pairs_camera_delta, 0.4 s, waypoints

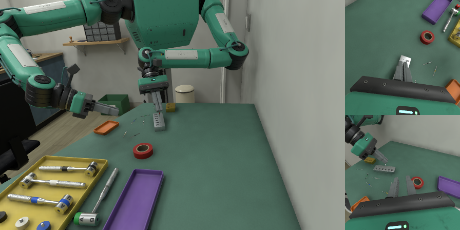R -184 -12 676, 89 26 36, 31 22 -92, 20. L -51 -26 807, 24 95 -19, -95 19 -24, 1. Camera 401, -7 -90 -44

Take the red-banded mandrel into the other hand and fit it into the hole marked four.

R: position x=+0 y=+0 z=+0 rotation rx=-0.5 ry=-0.7 rz=-0.4 | L: position x=+1 y=+3 z=+1 grip=-1
